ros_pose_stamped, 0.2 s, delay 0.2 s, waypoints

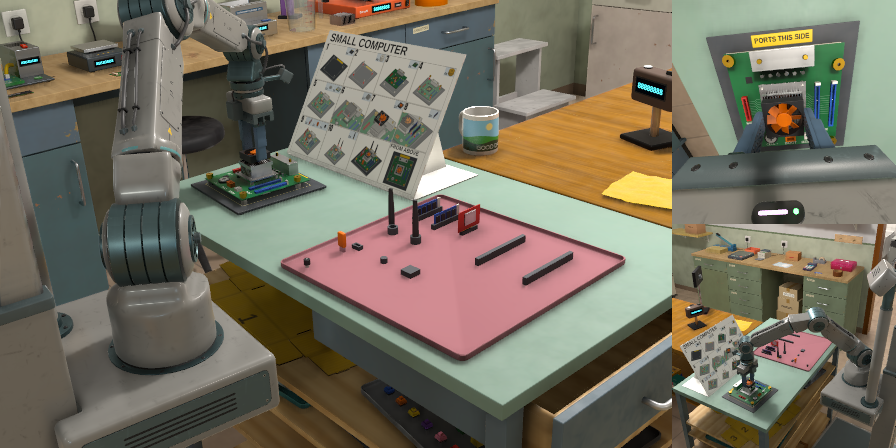R 462 453 82, 1 0 -100, 2 -100 0, 46. Base. Camera -265 -983 626, 49 77 -41, 83 -56 -6
pose: {position: {x: 0.4620, y: 0.4531, z: 0.0819}, orientation: {x: 1.000, y: 0.008, z: 0.003, w: 0.001}}
gripper: {position: 0.0463}
base: {forward: 0.0000, left: 0.0000, turn_left: 0.000}

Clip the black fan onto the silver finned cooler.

pose: {position: {x: 0.4613, y: 0.4528, z: 0.0718}, orientation: {x: 1.000, y: 0.008, z: 0.003, w: 0.001}}
gripper: {position: 0.0364}
base: {forward: 0.0001, left: 0.0000, turn_left: 0.000}
